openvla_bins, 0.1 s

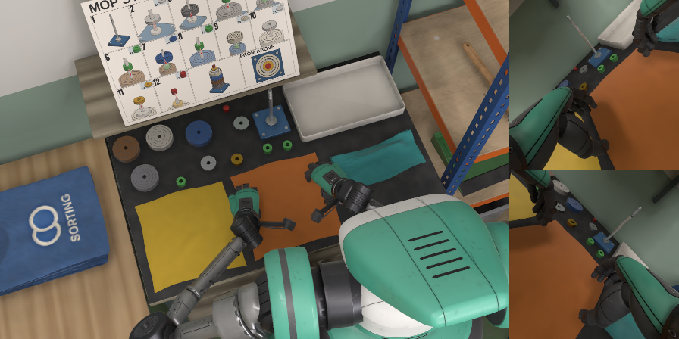R 171 53 1784, -2 32 95, -53 -81 26, 60, tips 15 9 125, 21 84 125, 4 84 125, -12 84 121, -28 87 109. L -5 107 1768, 3 31 95, 8 95 -31, 60, tips 15 -9 124, 21 -84 125, 4 -84 125, -13 -85 122, -28 -87 110. Base. Camera 1709, -4 -41 -91

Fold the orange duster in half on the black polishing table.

129 131 132 128 128 128 159 128 128 128 128 128 128 128 128 128 128 128 128 128 128 128 129 130 132 128 128 128 159 128 128 128 128 128 128 128 128 128 128 128 128 128 128 128 128 128 128
